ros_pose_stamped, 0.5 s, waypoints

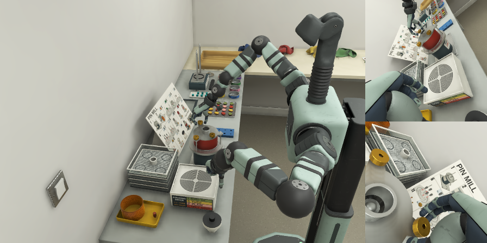R 526 -296 212, -2 -1 -100, 98 21 -2, 36, tips 13 15 105, 20 63 105, 5 63 105, -9 33 54. L 388 197 294, 0 0 -100, -49 87 0, 41, tips 13 -2 104, 12 -76 106, 5 -37 63, -8 -34 56. Base. Camera 303 1048 1118, 19 -81 -55, -98 -20 -5
right_pose: {position: {x: 0.5264, y: -0.2956, z: 0.2116}, orientation: {x: -0.627, y: -0.779, z: 0.007, w: 0.004}}
right_gripper: {position: 0.0356}
right_thumb: {thumb_x: 0.0126, thumb_y: 0.0151, thumb_z: 0.1045}
right_index: {index_x: 0.0197, index_y: 0.0634, index_z: 0.1049}
right_middle: {middle_x: 0.0049, middle_y: 0.0631, middle_z: 0.1054}
right_ring: {ring_x: -0.0086, ring_y: 0.0334, ring_z: 0.0544}
left_pose: {position: {x: 0.3882, y: 0.1967, z: 0.2943}, orientation: {x: -0.253, y: 0.968, z: 0.000, w: 0.000}}
left_gripper: {position: 0.0412}
left_thumb: {thumb_x: 0.0129, thumb_y: -0.0024, thumb_z: 0.1044}
left_index: {index_x: 0.0125, index_y: -0.0758, index_z: 0.1056}
left_middle: {middle_x: 0.0051, middle_y: -0.0366, middle_z: 0.0625}
left_ring: {ring_x: -0.0084, ring_y: -0.0340, ring_z: 0.0555}
base: {forward: 0.0000, left: 0.0000, turn_left: 0.000}

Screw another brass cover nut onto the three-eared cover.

right_pose: {position: {x: 0.5273, y: -0.2958, z: 0.2123}, orientation: {x: -0.102, y: -0.995, z: 0.003, w: 0.000}}
right_gripper: {position: 0.0357}
right_thumb: {thumb_x: 0.0126, thumb_y: 0.0147, thumb_z: 0.1045}
right_index: {index_x: 0.0196, index_y: 0.0635, index_z: 0.1050}
right_middle: {middle_x: 0.0049, middle_y: 0.0632, middle_z: 0.1054}
right_ring: {ring_x: -0.0088, ring_y: 0.0335, ring_z: 0.0549}
left_pose: {position: {x: 0.3889, y: 0.1970, z: 0.2937}, orientation: {x: -0.253, y: 0.968, z: -0.001, w: 0.000}}
left_gripper: {position: 0.0411}
left_thumb: {thumb_x: 0.0126, thumb_y: -0.0025, thumb_z: 0.1040}
left_index: {index_x: 0.0126, index_y: -0.0753, index_z: 0.1056}
left_middle: {middle_x: 0.0051, middle_y: -0.0366, middle_z: 0.0632}
left_ring: {ring_x: -0.0084, ring_y: -0.0340, ring_z: 0.0548}
